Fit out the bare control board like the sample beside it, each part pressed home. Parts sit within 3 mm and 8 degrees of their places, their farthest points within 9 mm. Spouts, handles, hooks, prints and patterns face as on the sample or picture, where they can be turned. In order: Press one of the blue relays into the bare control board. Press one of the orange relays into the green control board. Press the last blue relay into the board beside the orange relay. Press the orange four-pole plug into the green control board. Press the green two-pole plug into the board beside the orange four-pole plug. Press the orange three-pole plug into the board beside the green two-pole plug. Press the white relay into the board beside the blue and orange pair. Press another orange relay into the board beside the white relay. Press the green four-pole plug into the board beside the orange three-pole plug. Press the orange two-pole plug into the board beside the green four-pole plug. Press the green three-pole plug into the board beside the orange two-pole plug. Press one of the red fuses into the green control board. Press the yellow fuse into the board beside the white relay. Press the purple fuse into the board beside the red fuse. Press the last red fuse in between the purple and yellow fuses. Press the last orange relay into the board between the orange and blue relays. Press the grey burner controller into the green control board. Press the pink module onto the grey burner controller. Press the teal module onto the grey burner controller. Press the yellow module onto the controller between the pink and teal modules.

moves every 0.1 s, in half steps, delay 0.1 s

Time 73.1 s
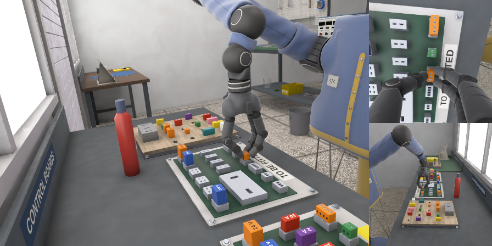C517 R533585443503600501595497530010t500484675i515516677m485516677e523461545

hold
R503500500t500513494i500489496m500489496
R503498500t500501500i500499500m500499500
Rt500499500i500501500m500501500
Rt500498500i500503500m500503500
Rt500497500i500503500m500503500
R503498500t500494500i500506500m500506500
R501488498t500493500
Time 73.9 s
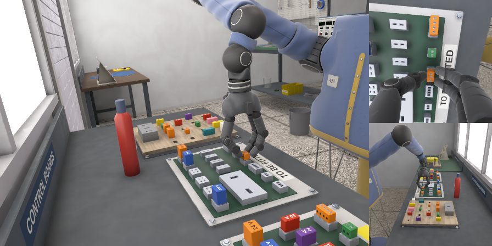C517 R533585443503600501595497530018t500480676i515520678m485520678e523461545

R503476500i500504500m500504500
R503458507e514476515
R502448518t500499501
R497456547
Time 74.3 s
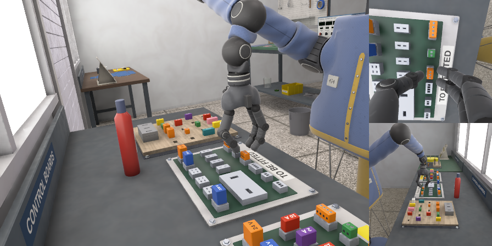C517 R533579444503600501595497530029t500474676i515524678m485525678e524458547

R495472577
R494488593500500503500e500492590
R493494595e503494590
R495498591e503498590
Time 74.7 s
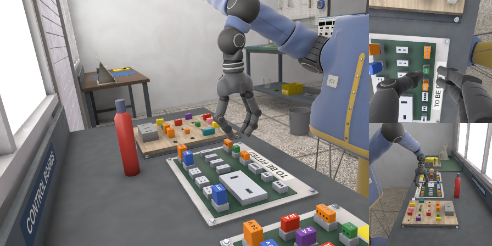C517 R531574460501600500595499530029t500473677i515525678m485525678e526454562

R494498593e504504593
R494498593e507504595
R494498593e510506595
R494498593502500501500e513508594
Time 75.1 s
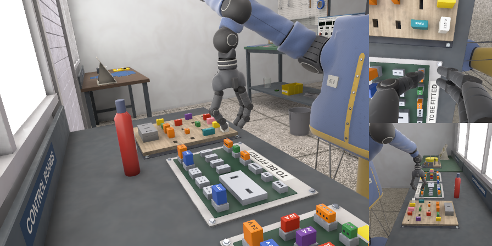C517 R530574480501600500595499530029t500473677i515525678m485525678e527454582

R495498594e516510596
R494496593e520510594
R494498589502500501500e520512590
R495504570e516516572
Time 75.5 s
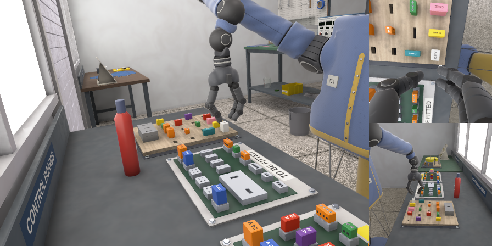C517 R528574500500600500595500530029t500473677i515525678m485525678e531455602

R498508548e510516548
R500510524502498501500
R501506508
R502504501
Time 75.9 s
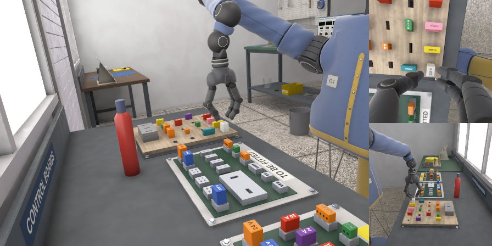C517 R527576510500600500595500531029t500473677i515525678m485525678e534458613

hold
hold
hold
R504506498
R504516498500502500500
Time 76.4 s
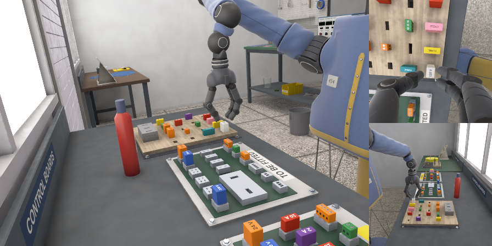C517 R527577510500600500595500531029t500473677i515525678m485525678e534458614

R501520498
R501520498
R503516500
R504510498
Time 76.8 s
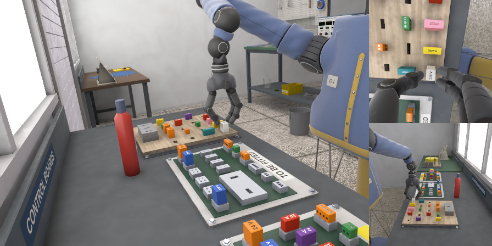C517 R527581510500600500595500530029t500473677i515525678m485525678e532461613

R504504498
hold
R503500500
hold
R501498498
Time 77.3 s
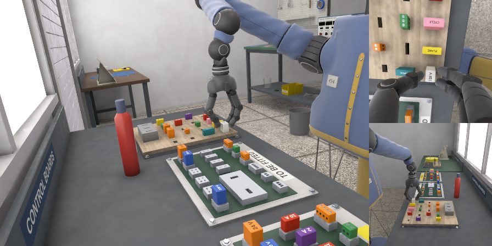C517 R527583510500600500595500530029t500473677i515525678m485525678e531462613

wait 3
Rt500505500i500495500m500495500
hold
Rt500506500
Rt500502500i500495500m500495500
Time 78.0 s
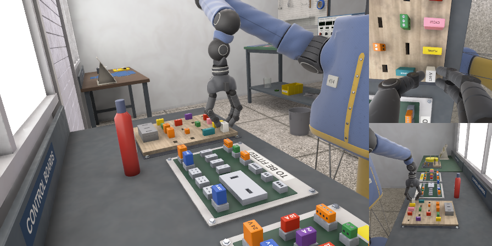C517 R527583510500600500595500530023t500477677i515521678m485522678e531462613

Rt500506498i500496499m500496499
Rt500516494i500489496m500489496
Rt500525488i500482492m500482492
Rt500527487i500480491m500480491
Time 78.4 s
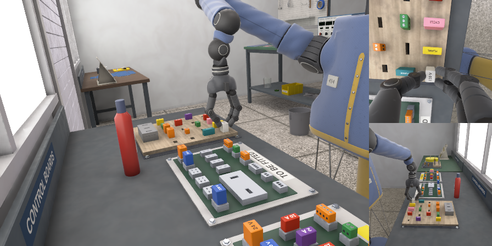C517 R527583510500600500595500530018t500479677i515520678m485520678e531462613

R503494500t500527487i500478491m500479491
R503486500
R504476498
R504468498e513484506
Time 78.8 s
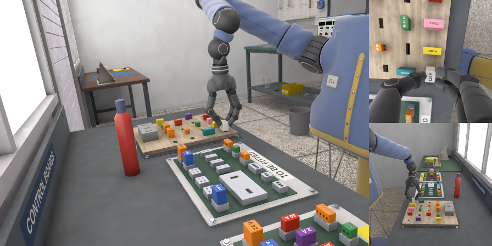C517 R527581510500600500595500530017t500480676i515519678m485519678e531462613

R502462497e515480506
R502456497e517482507
R500452490e516482501
R493448478e512478489
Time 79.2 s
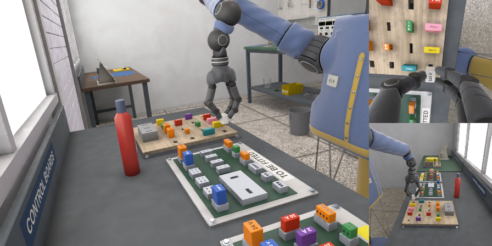C517 R527573510500600500595500530017t500480676i515519678m485519678e535457614

R484456453e499480460
R474474426501500498500e484486433
R468490409e473492413
R465496403e474496408
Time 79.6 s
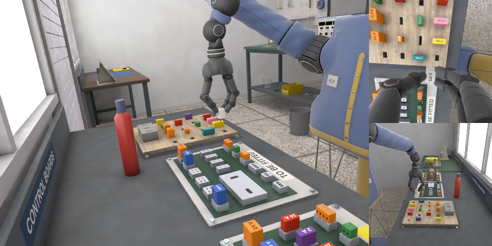C517 R523566498501600500595499530017t500480676i515519678m485519678e535453606

R466498406e476500412
R466498406e477504411
R468496407e480506410
R468498407500500500500e482508410
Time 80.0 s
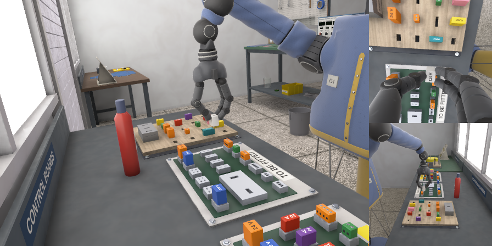C517 R515566479501600501595499530017t500480676i515519678m485519678e530451585

R467498404e485508409
R464498404e490510410
R466498406e492512409
R466498406e495514409
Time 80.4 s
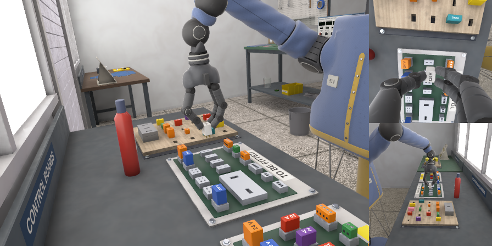C517 R507566459502600501595498530017t500480676i515519678m485519678e527452565

R466498406499500502500e496514407
R466502406e500518402
R468512412e498524411
R475530427497500500500e494534425
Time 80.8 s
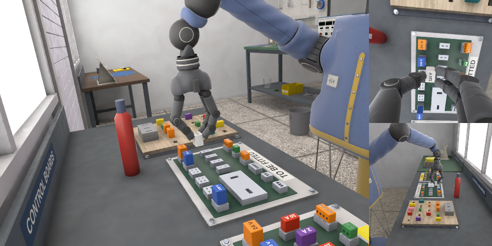C517 R499567439502600502595497530017t500480676i515519678m485519678e527455544

R483542451
R492546480500500500500
R501534496
R504522501
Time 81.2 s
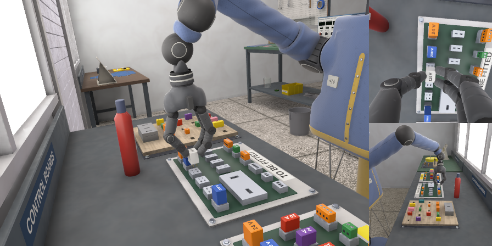C517 R495575431503600502595496530017t500480676i515519678m485519678e526461533

R504508501
hold
hold
hold
R501500498499500502500
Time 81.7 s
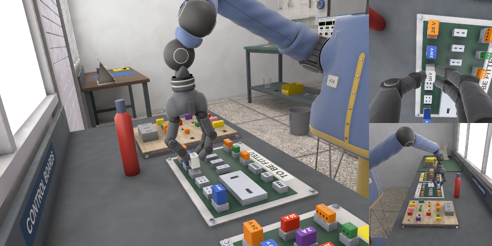C517 R496578431503600501595497530017t500480676i515519678m485519678e524463533

R503500500498500503500
R503502500
R503502500
R504504498
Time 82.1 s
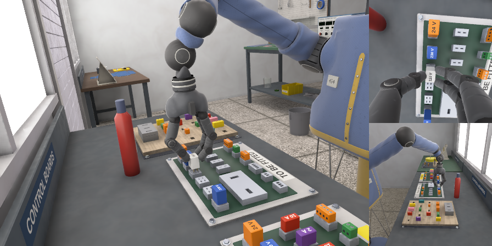C517 R495578431501600500595499530017t500480676i515519678m485519678e524463534

R504504498
R504506498
R503508500
R503508500
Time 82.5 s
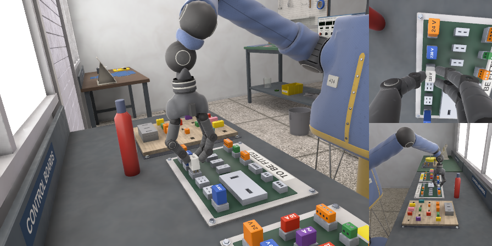C517 R496579431501600500595499530017t500480676i515519678m485519678e524463534

hold
hold
R501516498
R503524500
R503528500
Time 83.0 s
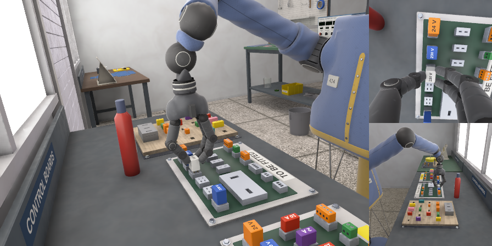C517 R496580431501600500595499530017t500480676i515519677m485519677e523464534

R503530500
R501532498
R501530498
R503520500
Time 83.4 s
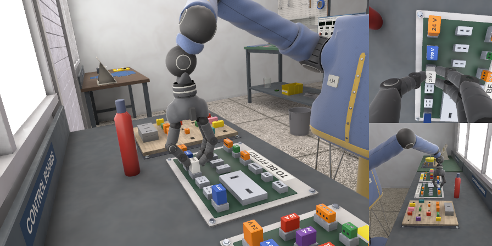C517 R495582431501600500595499530017t500481675i515520677m485520677e522465533

R503512500
R503506500
R503500500
hold
R503500500
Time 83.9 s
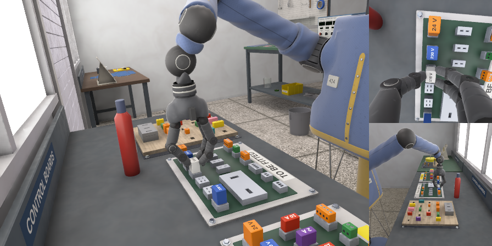C517 R495581431502600500595498530017t500480675i515520677m485520677e523465533

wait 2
R503498500t500514495i500489497m500489497
R503496500t500501500i500499500m500499500
Rt500499500i500501500m500501500
Rt500498500i500502500m500502500
Rt500498499i500502499m500502499
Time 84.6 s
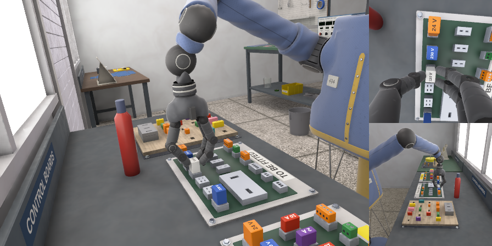C517 R496581431502600500595498530021t500478676i515521678m485521678e523465534

R503496500
R503488500i500501500
R502478501t500499500i500501500m500501500
R498466513t500498501i500502501m500501501
R495458531t500498501m500502501e509474526
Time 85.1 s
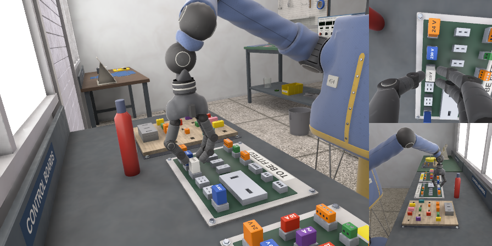C517 R495579431501600500595499530024t500476675i515523677m485523677e523464534

R488466560t500498501
R480480581
R476494593
R475496595
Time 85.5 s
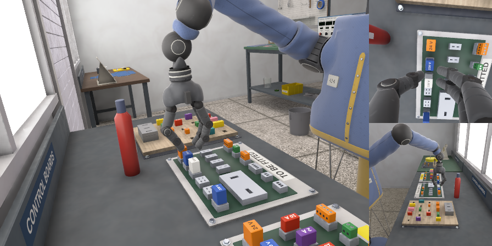C517 R493573443501600500595499530028t500474677i515524678m485525678e524459545

R478496592502500501500e500494578
R479496593e502492577
R479496593e502496577
R478496594e501500579
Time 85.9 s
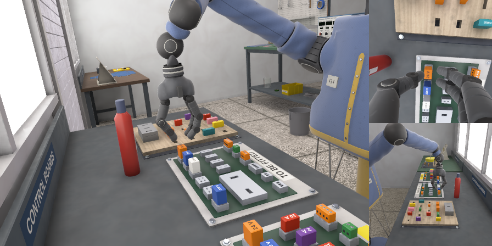C517 R488573463501600500595499530028t500474677i515524678m485525678e524457563

R476498593e503502576
R476498593502500501500e505502577
R476498593e508504576
R479498593e510504573
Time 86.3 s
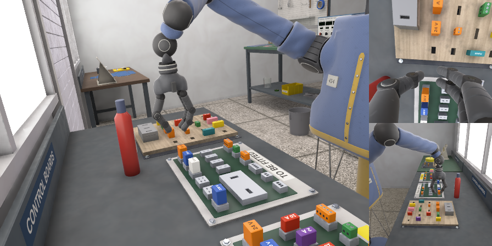C517 R482573483500600500595500530028t500474677i515524678m485525678e525457580

R478498592e513506572
R479500586e512508567
R485506567502500501500e506510551
R490512546e502512536
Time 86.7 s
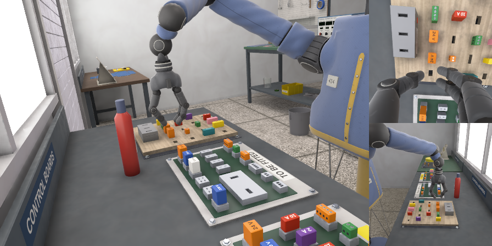C517 R478573502500600500595500530028t500474677i515524678m485525678e528458596

R496512524e497512518
R500510507e495510507
Re494506501
hold
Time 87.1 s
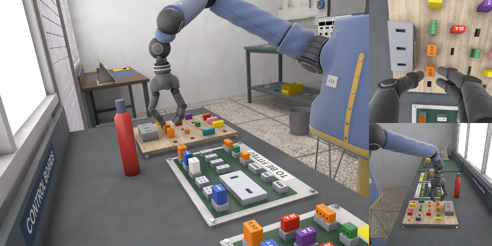C517 R476576509500600500595500530028t500474677i515524678m485525678e528459601

R503498500
hold
R503500500
R502506497
R502516497499500502500
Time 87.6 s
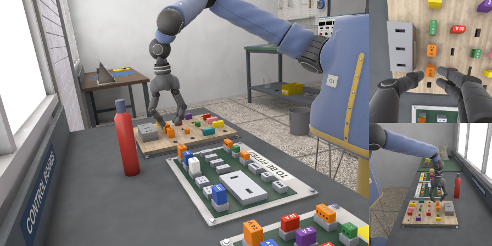C517 R476576509500600500595500530028t500474677i515524678m485525678e528459601

R503522500
R503522500
R504516498
R504510498
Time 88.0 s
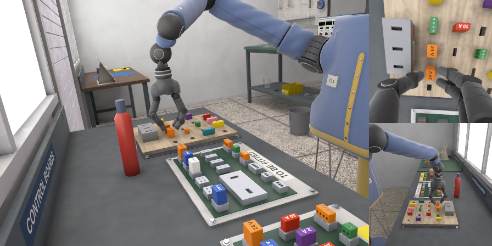C517 R476581509499600500595501530028t500474677i515524678m485525678e526462601

R503504500
hold
hold
hold
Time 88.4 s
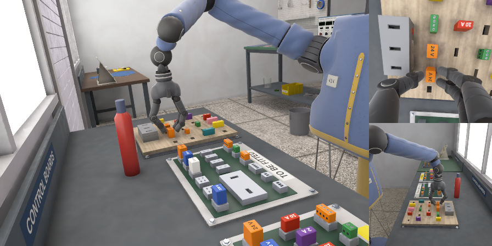C517 R476583509499600500595501530028t500474677i515524678m485525678e526463602

Rt500505500i500495500m500495500
hold
Rt500505500i500495500m500495500
Rt500501500i500498500m500499500
Rt500510496i500492497m500493497
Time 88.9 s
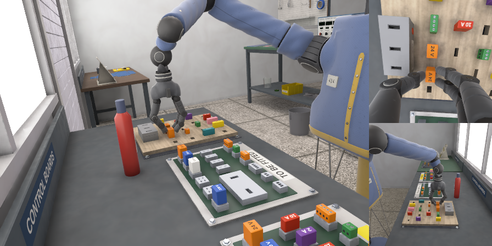C517 R476583509499600500595501530021t500478677i515521679m485521678e526463602

Rt500520491i500485494m500485494
Rt500528487i500479491m500479492
Rm500480492
R504494498t500525488i500479491
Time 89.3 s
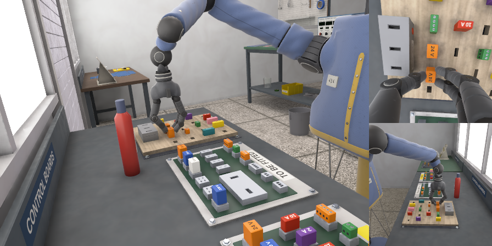C517 R476583509499600500595501530017t500480676i515520678m485520677e526463602

R504486498
R502476497e507490497
R501468498e509486497
R503462500e510486500
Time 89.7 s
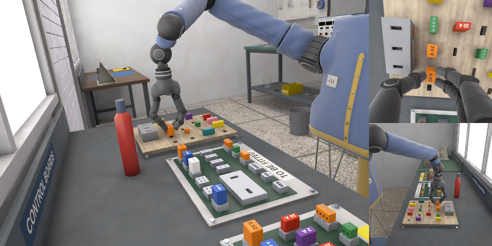C517 R476580509499600500595501530017t500480676i515520678m485520677e527462601

R503456500e510484500
R505452489e510482492
R508448474e508478479
R517456448501500498500e500482458
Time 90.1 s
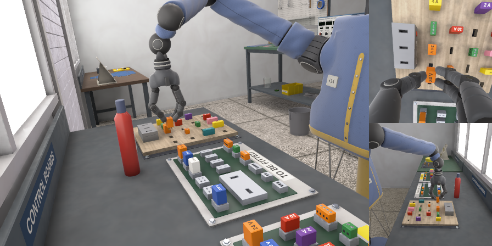C517 R476571508499600500595501530017t500480676i515520678m485520677e530457601

R524470417e490488434
R532488395e484496418
R532496388e483500413
R532498388e483504413
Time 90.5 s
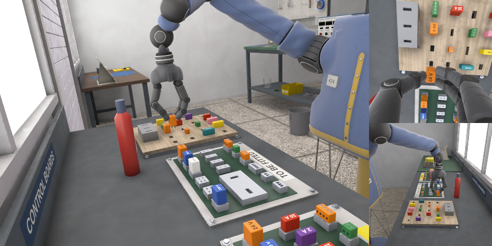C517 R481566490500600500595500530017t500480676i515520678m485520677e529454589

R533498389e486504412
R533498389498500499500e488506409
R533498389e492508407
R532498388
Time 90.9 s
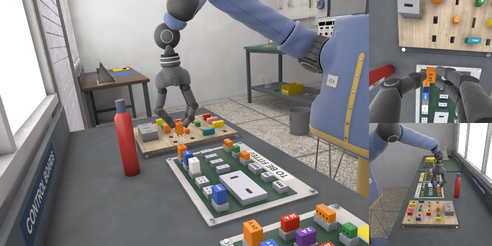C517 R487566467501600500595499530017t500480676i515520678m485520677e526453569

R532498391500500500500
R533498389
R533498389
R532498391498498499500e511512400
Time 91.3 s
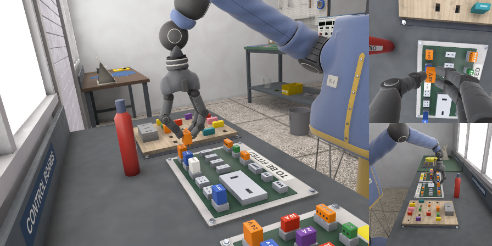C517 R493566444501600501595499530017t500480676i515520678m485520677e526455548

R533500389e516512397
R530512401
R526530418
R515544447500500500500
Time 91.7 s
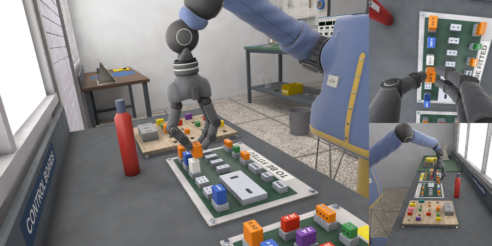C517 R499568423502600501595498531017t500480676i515520678m485520677e530457528

R507544476
R503536495
R503520502
R503508502
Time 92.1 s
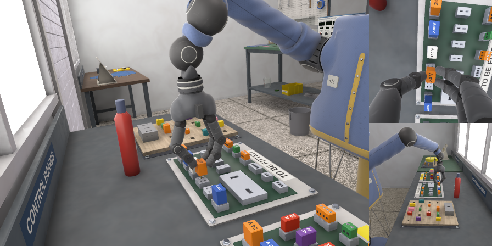C517 R500577418502600501595498531017t500480676i515520678m485520677e528463521

hold
hold
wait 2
R501500498499498502500
R501502498
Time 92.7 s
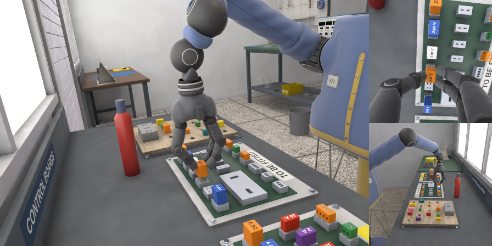C517 R500578418502600501595498531017t500480676i515520678m485520677e527464521

R503502500
R503502500
R504504498
R504508498
